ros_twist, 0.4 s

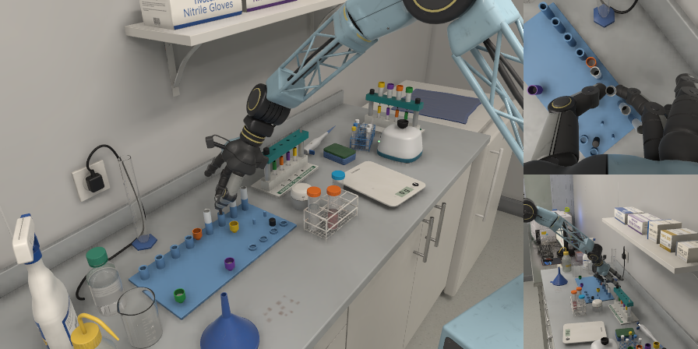R 769 344 993, 19 46 -87, 92 -39 0, 12, tips 0 -19 175, 30 112 167, 0 16 178, -30 113 166. Base. Camera -106 710 1592, 76 -43 -50, -52 -85 -5

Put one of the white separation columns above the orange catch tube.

twist: {linear: {x: 0.012, y: -0.033, z: 0.124}, angular: {x: 0.00, y: 0.00, z: 0.00}}
gripper: {position: 0.000}
thumb: {thumb_x: 0.000, thumb_y: 0.000, thumb_z: 0.000}
index: {index_x: 0.000, index_y: -0.017, index_z: 0.011}
middle: {middle_x: 0.000, middle_y: 0.000, middle_z: 0.000}
ring: {ring_x: 0.000, ring_y: -0.025, ring_z: 0.015}
cmd_vel: {linear: {x: 0.000, y: 0.000}, angular: {z: 0.000}}
